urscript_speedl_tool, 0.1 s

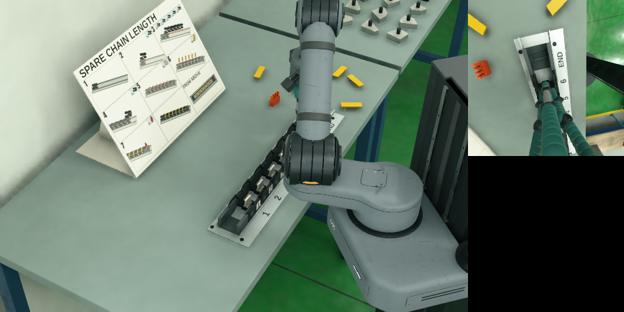R 181 1226 1500, -1 100 -1, 100 1 1, 11. Base. Camera 1272, 0 67 74, 100 0 0

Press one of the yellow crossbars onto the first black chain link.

speedl(in_tool([0.084, 0.095, -0.162, -0.08, 0.04, 0.78]), a=5)
rq_move(187)
set_base([0.000, 0.000, 0.00])
